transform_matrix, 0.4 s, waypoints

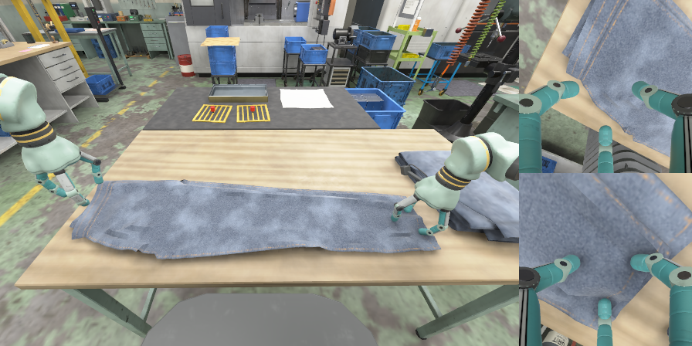R 472 -435 22, 0 15 -99, 1 -99 -15, 68, tips 0 -42 147, 37 20 146, -37 20 146. L 471 450 139, 0 0 -100, 92 -38 0, 70, tips 0 43 147, 37 -21 147, -37 -21 147. Base. Head 0 41. Camera 109 1 518, 75 0 -66, 0 -100 0
right matrix: 1.000 0.011 0.003 0.472 0.011 -0.988 0.154 -0.435 0.005 -0.154 -0.988 0.022; gripper: 0.068; thumb: 0.000 -0.042 0.147; index: 0.037 0.020 0.146; middle: -0.037 0.020 0.146
left matrix: 0.385 0.923 0.002 0.471 0.923 -0.385 -0.005 0.450 -0.003 0.004 -1.000 0.139; gripper: 0.070; thumb: 0.000 0.043 0.147; index: 0.037 -0.021 0.147; middle: -0.037 -0.021 0.147
base: 0.000 0.000 0.000
head: 0.001 0.720

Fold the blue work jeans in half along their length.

right matrix: 1.000 0.011 0.000 0.471 0.011 -0.988 0.156 -0.438 0.002 -0.156 -0.988 0.018; gripper: 0.047; thumb: 0.000 -0.030 0.144; index: 0.022 0.013 0.143; middle: -0.024 0.013 0.143
left matrix: 0.385 0.923 0.002 0.472 0.923 -0.385 -0.004 0.449 -0.003 0.004 -1.000 0.140; thumb: 0.000 0.042 0.146; index: 0.038 -0.021 0.146; middle: -0.038 -0.021 0.147
